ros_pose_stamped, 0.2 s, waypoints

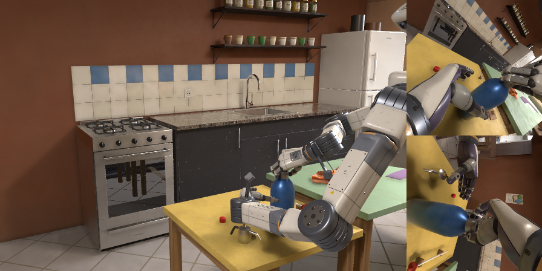R 472 36 231, 54 -51 -67, 69 73 0, 34, tips 15 21 124, 23 71 125, 6 70 126, -10 43 56, -22 42 51. L 499 126 166, -27 -94 -21, -96 27 0, 96, tips 15 12 123, 21 -105 124, 4 -106 125, -13 -107 121, -28 -104 102. Base. Camera -151 1212 641, 64 -74 -20, -76 -65 -1
right_pose: {position: {x: 0.4718, y: 0.0356, z: 0.2307}, orientation: {x: 0.339, y: 0.849, z: -0.148, w: 0.377}}
right_gripper: {position: 0.0344}
right_thumb: {thumb_x: 0.0153, thumb_y: 0.0213, thumb_z: 0.1242}
right_index: {index_x: 0.0231, index_y: 0.0710, index_z: 0.1255}
right_middle: {middle_x: 0.0060, middle_y: 0.0705, middle_z: 0.1261}
right_ring: {ring_x: -0.0101, ring_y: 0.0432, ring_z: 0.0558}
right_little: {little_x: -0.0221, little_y: 0.0420, little_z: 0.0511}
left_pose: {position: {x: 0.4989, y: 0.1264, z: 0.1656}, orientation: {x: 0.470, y: -0.619, z: 0.378, w: 0.503}}
left_gripper: {position: 0.0960}
left_thumb: {thumb_x: 0.0152, thumb_y: 0.0123, thumb_z: 0.1230}
left_index: {index_x: 0.0211, index_y: -0.1054, index_z: 0.1242}
left_middle: {middle_x: 0.0041, middle_y: -0.1064, middle_z: 0.1252}
left_ring: {ring_x: -0.0126, ring_y: -0.1066, ring_z: 0.1213}
left_little: {little_x: -0.0281, little_y: -0.1043, little_z: 0.1023}
base: {forward: 0.0000, left: 0.0000, turn_left: 0.000}

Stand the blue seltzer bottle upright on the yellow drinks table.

right_pose: {position: {x: 0.4726, y: 0.0351, z: 0.2483}, orientation: {x: 0.325, y: 0.863, z: -0.137, w: 0.362}}
right_gripper: {position: 0.0577}
right_thumb: {thumb_x: 0.0153, thumb_y: 0.0058, thumb_z: 0.1243}
right_index: {index_x: 0.0231, index_y: 0.0886, index_z: 0.1250}
right_middle: {middle_x: 0.0060, middle_y: 0.0891, middle_z: 0.1246}
right_ring: {ring_x: -0.0101, ring_y: 0.0417, ring_z: 0.0588}
right_little: {little_x: -0.0221, little_y: 0.0410, little_z: 0.0531}
left_pose: {position: {x: 0.4986, y: 0.1265, z: 0.1658}, orientation: {x: 0.470, y: -0.619, z: 0.378, w: 0.503}}
left_thumb: {thumb_x: 0.0152, thumb_y: 0.0124, thumb_z: 0.1232}
left_index: {index_x: 0.0210, index_y: -0.1056, index_z: 0.1241}
left_middle: {middle_x: 0.0041, middle_y: -0.1065, middle_z: 0.1252}
left_ring: {ring_x: -0.0125, ring_y: -0.1059, ring_z: 0.1215}
left_little: {little_x: -0.0278, little_y: -0.1040, little_z: 0.1022}
base: {forward: 0.0000, left: -0.0001, turn_left: 0.000}
